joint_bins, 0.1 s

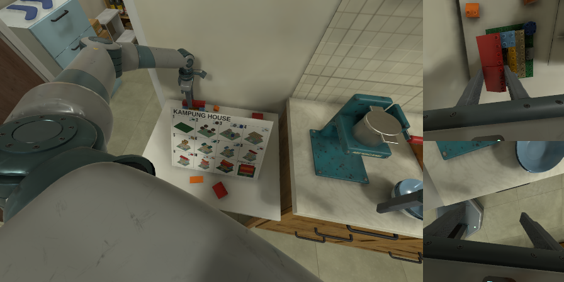R joints 122 64 -136 130 89 -69 61, 443 -359 311, 0 0 -100, 0 -100 0, 128. L joints 67 55 -93 67 86 -64 -47, 626 530 86, 0 -1 -100, -87 -49 0, 47. Torso joints 830. Base. Head 34 58. Camera 112 39 800, 43 30 -85, 56 -83 0

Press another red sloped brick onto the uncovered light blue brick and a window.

128 128 128 128 128 128 128 255 131 128 122 127 131 130 127 73 127 128 128 128 128 128
